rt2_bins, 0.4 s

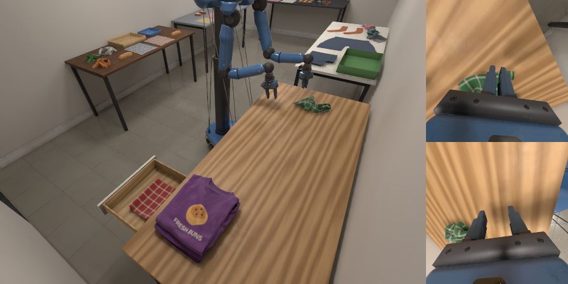R 395 -135 912, 26 0 -97, -97 0 -26, 48. L 554 180 888, 12 0 -99, 81 58 10, 10. Base. Camera 813 -1556 1798, -41 60 -68, 84 54 -4

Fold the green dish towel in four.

0 128 128 128 128 128 128 125 177 133 105 125 139 168 255 128 128 128
